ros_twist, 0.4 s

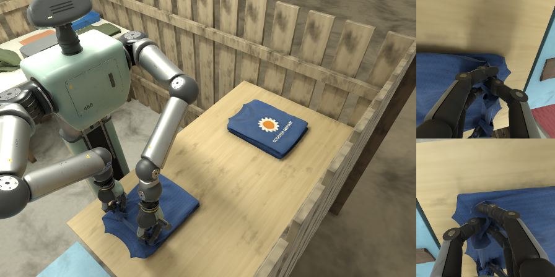R 304 -169 56, -1 0 -100, 0 100 0, 3, tips 0 -7 142, 23 -6 142, 0 13 147, -23 -1 146. L 491 -170 55, 1 -25 -97, -1 -97 25, 3, tips 0 7 143, 23 13 139, 0 -14 147, -23 -2 145. Base. Camera 975 -385 1056, -45 52 -72, 77 64 -2

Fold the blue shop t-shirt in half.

right_twist: {linear: {x: -0.002, y: -0.022, z: -0.006}, angular: {x: 0.00, y: 0.00, z: 0.00}}
right_gripper: {position: 0.000}
right_thumb: {thumb_x: 0.000, thumb_y: 0.000, thumb_z: 0.000}
right_index: {index_x: 0.000, index_y: 0.000, index_z: 0.000}
right_middle: {middle_x: 0.000, middle_y: 0.000, middle_z: 0.000}
right_ring: {ring_x: 0.000, ring_y: 0.000, ring_z: 0.000}
left_twist: {linear: {x: 0.003, y: -0.024, z: -0.002}, angular: {x: -0.01, y: 0.01, z: 0.00}}
left_gripper: {position: 0.000}
left_thumb: {thumb_x: 0.000, thumb_y: 0.000, thumb_z: 0.000}
left_index: {index_x: 0.000, index_y: 0.000, index_z: 0.000}
left_middle: {middle_x: 0.000, middle_y: 0.000, middle_z: 0.000}
left_ring: {ring_x: 0.000, ring_y: 0.000, ring_z: 0.000}
cmd_vel: {linear: {x: 0.000, y: 0.000}, angular: {z: 0.000}}
